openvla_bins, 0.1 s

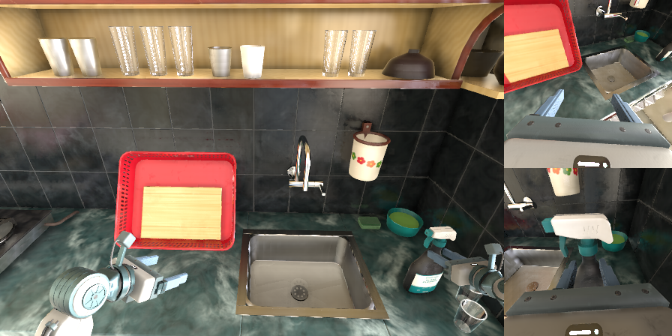R 576 264 794, -14 -15 98, 99 -7 13, 42. L -209 248 635, 43 16 89, 85 26 -46, 92. Head 2 29. Camera 960, 0 -87 -49

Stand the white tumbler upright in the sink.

126 128 116 129 127 128 98 128 128 128 128 128 128 212 128 128
